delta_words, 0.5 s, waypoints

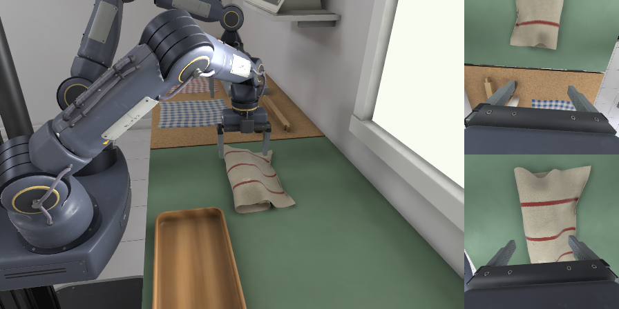R 34 452 834, 0 100 0, 99 0 15, 110. L 0 359 1052, 0 100 0, -99 0 -15, 110. Base. Camera 538, 0 48 88, 100 -1 0

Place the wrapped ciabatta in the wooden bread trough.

R right 2 down 58 away 1 tipaway 0 close 22 L right 0 B500500500
